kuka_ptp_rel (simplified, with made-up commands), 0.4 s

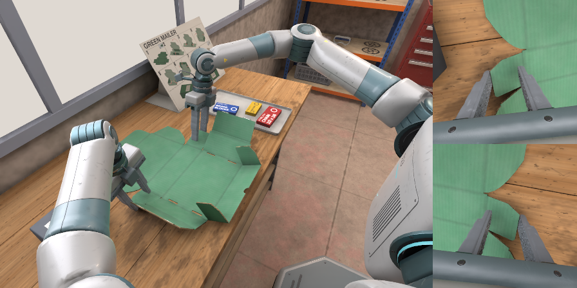R joints 103 29 -103 81 -70 76 -131, 695 -126 30, 0 20 -98, 1 -98 -20, 47. L joints 100 36 -97 83 106 -81 47, 691 193 30, 0 -20 -98, 2 -98 20, 47. Torso joints 559. Base. Camera 294 458 606, 37 -65 -66, -87 -49 0

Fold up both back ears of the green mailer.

R: PTP_REL {A1 1.74, A2 -5.14, A3 1.67, A4 -2.68, A5 1.58, A6 1.57, A7 2.96}
R: GRIP(46.1)
L: PTP_REL {A1 2.57, A2 -5.03, A3 0.32, A4 -1.82, A5 2.22, A6 -0.83, A7 3.40}
L: GRIP(46.1)
SET_torso({t1 -1.2})
